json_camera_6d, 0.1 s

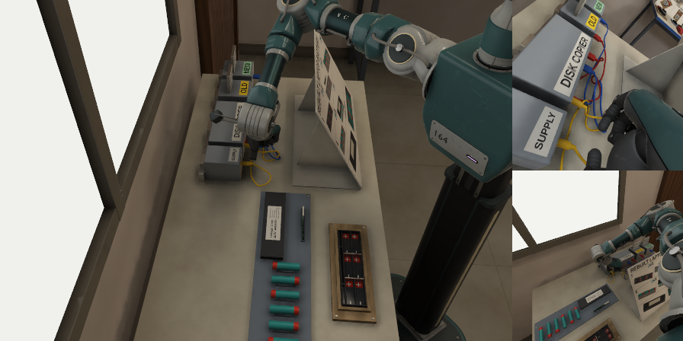R 2 -52 1353, -4 70 71, 24 -68 69, 13, tips 17 27 106, 17 67 108, 7 44 74, -10 41 66, -22 39 60. Base. Camera 1012, 1 -70 -71
{"arm": {"position": [0.002, -0.052, 1.353], "rotation": [-0.970, -0.198, 0.144, 0.242, -0.682, 0.690], "gripper": 0.013, "thumb": [0.017, 0.027, 0.106], "index": [0.017, 0.067, 0.108], "middle": [0.007, 0.044, 0.074], "ring": [-0.010, 0.041, 0.066], "little": [-0.022, 0.039, 0.060]}, "base": [0.000, 0.000, 0.000]}

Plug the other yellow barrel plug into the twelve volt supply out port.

{"arm": {"position": [0.010, -0.080, 1.324], "rotation": [-0.970, -0.196, 0.147, 0.242, -0.683, 0.689], "gripper": 0.034, "thumb": [0.015, 0.011, 0.114], "index": [0.015, 0.083, 0.115], "middle": [0.007, 0.044, 0.074], "ring": [-0.010, 0.041, 0.066], "little": [-0.021, 0.039, 0.059]}, "base": [0.000, 0.000, 0.000]}
